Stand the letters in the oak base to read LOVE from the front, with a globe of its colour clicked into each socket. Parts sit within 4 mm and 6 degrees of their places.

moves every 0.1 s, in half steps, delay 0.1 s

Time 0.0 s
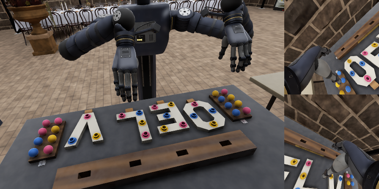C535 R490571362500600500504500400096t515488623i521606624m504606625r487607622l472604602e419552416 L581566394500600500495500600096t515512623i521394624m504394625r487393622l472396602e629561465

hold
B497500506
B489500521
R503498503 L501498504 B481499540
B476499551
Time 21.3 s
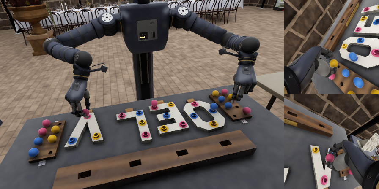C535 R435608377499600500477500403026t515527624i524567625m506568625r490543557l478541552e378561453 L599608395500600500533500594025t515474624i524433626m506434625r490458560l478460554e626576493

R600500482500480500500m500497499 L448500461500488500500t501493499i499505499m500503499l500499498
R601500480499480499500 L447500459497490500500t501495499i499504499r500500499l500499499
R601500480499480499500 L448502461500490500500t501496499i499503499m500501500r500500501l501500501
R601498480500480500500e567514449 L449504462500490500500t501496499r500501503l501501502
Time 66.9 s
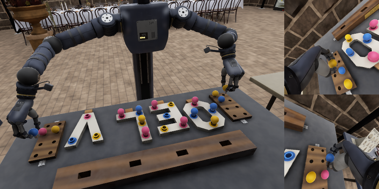C535 R384613355500600500475500403027t515526625i524568625m506568625r490542558l478541553e375558458 L595608413500600500482500598025t515473624i524434625m506432625r490458557l479459551e632573508

R551476505500492500500t501507498i499496499m500498499 L405500449500504500500
R558490507501492499500t501509498i499495499m500497499r500500499l501500499 L405500449499506499500
R559496505500492500500t501510498i499494499m500496499r500501498l500501498 L403500448499506499500
R561500504500490500500t501512497i499493498r500501497 L405500449500506500500e441514418
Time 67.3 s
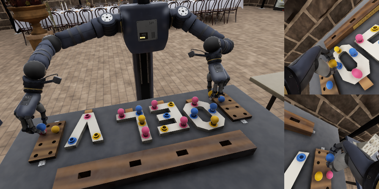C535 R396608357500600500481500402026t516527624i523568625m506568624r490542559l478541553e375556458 L574608401500600500485500599025t515473624i524434625m506432625r490458556l478458551e621583488

R562500505501490499500m499495499l500501498 L406500448500506500500e440508422
R561502507500492500500t501511498m499496499 L406500448500506500500e432506426
R558506507500492500500t501510498i500494499 L405500449499506501500e429504432
R551514505500492500500 L405498449499504501500
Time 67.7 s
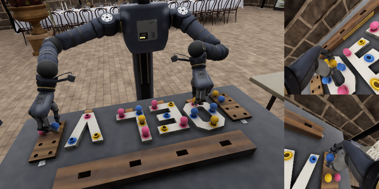C535 R409609358499600500488500401026t515527624i523568625m506567625r490543557l478542551e376558455 L553608390500600501490499599025t515473624i524434625m506432625r490458556l478458551e607585471

R544520503500492500500t501509498m500497499r500501499 L405500449499504501500
R530528503t501508498i499495499 L405500449500506500500
R515530502501496499500t501507498m501498499 L407502452500506500500
R504526502t501506499i499496499r500500501 L416514455497506500500
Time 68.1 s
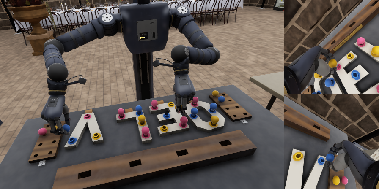C535 R417614358500600500493500400026t516527624i524568625m506567625r490543556l478542551e379561453 L532608379500600501494499600025t515473624i524434625m506432625r490458556l478458551e589584457

R501520501t501505499m500499500r500499501l501499501 L429530462
R500512500t501507499m500498500 L460538477499502501500
R500508500 L485540492e489508502
R501506501t501508498i499495499m500497499 L500530500
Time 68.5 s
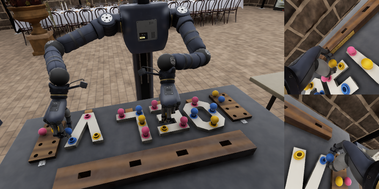C535 R417618358500600500494500400027t516526624i524568625m506567625r490542557l479541552e379562453 L519615372500600500496500600025t515473624i524434625m506432625r490458556l478458551e575584452

L503516500
R500502500t500506498 L501508501
Rt500506499m500498499
Rt500507498i500495499 L500500500
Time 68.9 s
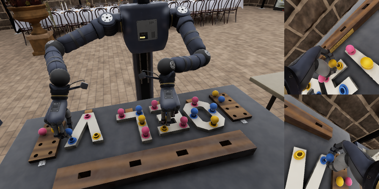C535 R417619358500600500494500400026t516526624i523568625m506567625r490542557l479541552e379563453 L519618372500600500496500600025t515473624i524434625m506432625r490458556l478458551e575585453

Rt501510498i500494499m500497499
R501500501 L500500500
R500508500497500500500r499501499l500501499 L499512501t503487497r500499500
R500518500 L497524503
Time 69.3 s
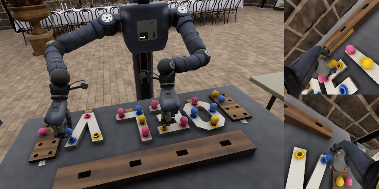C535 R417619358500600500494500400026t515527624i524568626m506567625r490542557l479541552e379563453 L519619372500600500496500600025t515473624i524434625m506432625r490458556l478458551e575585453

R500520500t501508498 L499524501
R500516500i499495499 L499516499
R500512500t501507499 L500512500
R500510500m500498500l500500501 L501510501
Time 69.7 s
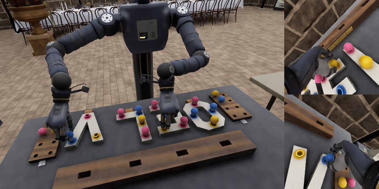C535 R417623358500600499494499400026t515526624i524568626m506567625r489543556l478542551e379564453 L518623372500600500496500600025t516473624i524434625m506432625r490457556l478458551e574587454

Rr500499501l500499501 L501506501
Rt501507499i499496499 L500502500
Rt501505499i499497499r500499501l501499501
Rt500504499m500499499r500500502l501500502 Lt500487497
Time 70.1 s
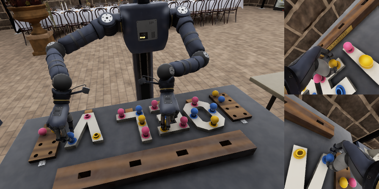C535 R417624358500600499494499400026t516526625i524568626m506567625r490542557l478541552e380564453 L518625372500600500496500600025t516473624i524434625m506432625r490457556l478458551e574588454

R500500500t501507498i499495499m500498499r500499503l501499502 L500500500t501482495i499509498m500508498l500500501
R500506500t501517495i499491497m500493497 L500506500500500497500t503468488i498517495m499515495r500501501
R500514500501500501500t503529490i498485495m499488495r501500500 L500516500t506455477i497524491m499522490
R500522500t504534486i498482494m499485494r500501498l500501499 L501526501t506455476
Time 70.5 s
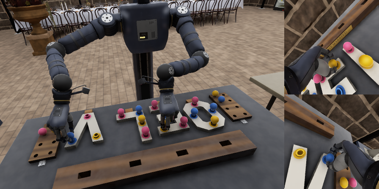C535 R417625358500600499494499400025t515527624i524567625m506566624r490541560l478540554e380565453 L518625372501600500497500600024t515473624i524435625m506433625r490457557l478458551e574588454

R500532500t504536485i498481494m499484494l500501498 L501538501i496524491m499522490r500499499
R500540500503500500500t505540482i497478493m500483493r500501498 L500546500503500500500t506457478i495523491
R500546500t506544478i497477492m500481492r500501498l500501498 L501554499t505460481i495521492m499520491
R500548497t506545476i497476491m500480491 L503554497t505463484i496519494m500518493l500500499
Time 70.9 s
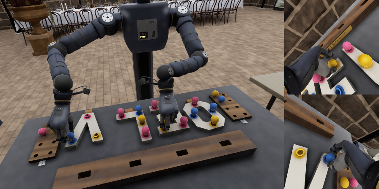C535 R417625358500600498493498400023t515528624i524567625m505566624r490542558l478541552e380566452 L518625372500600497497503600023t514471623i525435625m506433625r490457556l478458551e573588454

Rt506543477 Lt505465485i497518494m500517493
R500546497t505541479i496478492m499482492 Lt505466486i497518494m499517494
Rt505539482i496479493m499483493 Lt505467487i497517494
R500542497t504535485i496481494m499485494 L503548497t504470489i497516495m499515495
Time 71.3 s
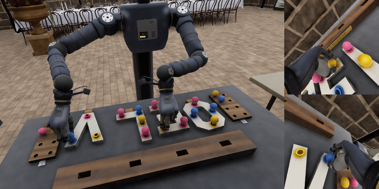C535 R417625358500600497493497400023t515528623i524567625m506566624r490543556l478542551e380566452 L518626372500600497497503600023t514472623i525435625m506432624r490457556l478458551e573589454

R500524497t504531488i497483495m500487495r500500499 L503528497t504473491i497514496m500513496
R500506497t503528490i497485496m500488496 L503506497t504475492i497513496m500512496
R500494497t503526491i498486496m500489496 L503494497t503476493i498512497
R500486500t503526492i498487497m499490497 L503488500t503477493m499511497
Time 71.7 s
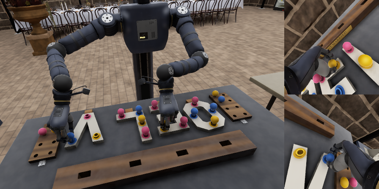C535 R417625358500600500493500400024t515527624i524567625m506566624r490543556l478542551e380565453 L518625372500600500497500600024t514473624i524435625m506433624r490457556l478458550e574588454

R500484500t503524492i499488497m499491497 L503484500t503478493i498511497
R501486501t502517495i499492498m500495498 L501486501t503480494i498510497m500509497
Rt501515496i499492498m500495499 Lt502482494i498508497m500508497
R500498500t501514496i499493498m500496499 L500498500t502483495
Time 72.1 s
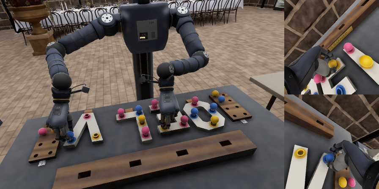C535 R417623358500600500494500400024t515527624i524567626m506566624r490543556l478542551e380565453 L518623372501600500497500600024t514473624i524435625m506433625r490457556l478458550e574587454

Rm500496499 Lt502484496i499507498m500507498
Rt501515496 Lt503480494i499509498m500508497
Rt501512497i499494499 Lt502483495i499507498m500507497
R500506500t500504500i500498500m500499500 L500506500t501494499i499503499m500503499
R500514500t500499500i500501500m500501500 L500512500t500501500i500499500m500499500
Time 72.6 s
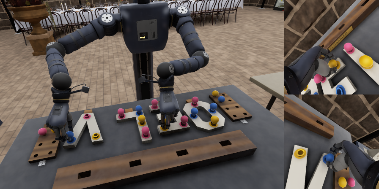C535 R417623358500600500494500400025t515527624i524568625m506566624r490543556l478542551e380564453 L518623372501600500497500600024t514473624i524435625m506433625r490457556l478458550e574587454

Rt500498500i500502500m500502500 L501510501t500502500i500498500m500498500
Rt500497500i500503500m500503500 L501500501t500503500i500497500m500497500
R503488503t500496500i500504500m500504500 L503478503t500504500i500496500m500496500e507488493
R501476501t500494500i500504500m500506500r500498504l501498502 L507456505500502500500t500506500i500494500m500495500r500502503l501501503e516480491
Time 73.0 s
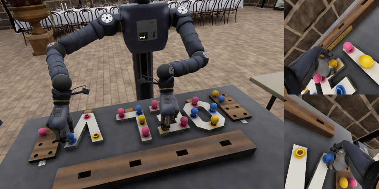C535 R417624358500600500494500400031t515524625i524570626m506569625r490543556l478542551e380565453 L518624372501600500497500600030t514476624i524432625m506430625r490457556l478458550e574588454

R496464501t500496499m500504500r500499504l500499503 L532450520t501504500m500497500r500503504
R487460504500498500500t500498500i499501500r500498507l501498506 L559452535500504500500r500502507l501502506
R471462510500496500500 L580472546501506501500l500501503
R454468515500494500500r500500504l500500502 L588490552501508501500r500501503
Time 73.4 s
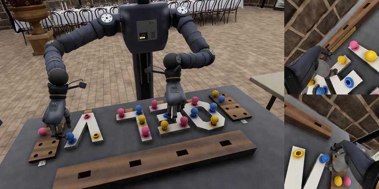C535 R416618358500600500494500400039t515520624i524574626m506574625r490541560l478540554e379563454 L525614376501600499498501600039t515480624i524426625m506426625r490460560l478460554e582585455

R441480516500494500500r500500502l500500502 L593500554500506500500r500500502l500500502
R437494517500494500500r500500502 L590500553500506500500r500500502e587498562
R437500517500494500500l501499503 L590500553503506500500r500500502
R437500517500492500500r500500502 L591500552503506500500r500500502l500500502
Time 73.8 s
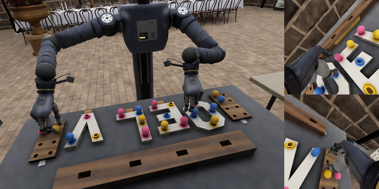C535 R402613362500600500499500400039t515520625i524574626m506574625r490541565l478539558e373557460 L547613389500600499504501600040t515481624i524426625m506426625r490460565l478461558e601587467

R437500517500492500500 L591502555500506500500
R437502520500494500500 L590500553500506500500l501500501
R438506519500494500500 L590500553500506500500l501500501
R441516516500494500500 L590500553500508500500
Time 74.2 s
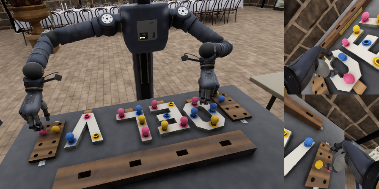C535 R390613366500600500504500400039t515520625i524574626m506574625r490541566l479539560e370552467 L565613399500600500508500600040t515481624i524426625m506426625r490460566l478461559e618584484

R457528512 L591502552501508499500
R470536509500498500500 L591502552501506499500
R483538505 L588510552501506501500
R491536502 L581520547501506501500e533448581
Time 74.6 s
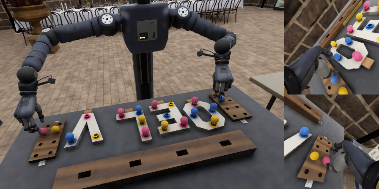C535 R380620369500600500508500400039t515520625i524574626m506574625r490541566l479539560e369551470 L588613412501600500514500599040t515481624i524426625m506426625r490460566l479461560e630576503

R499530501 L558538534
R500526500 L533552518
R501520499 L512554508
R501514499 L504542502
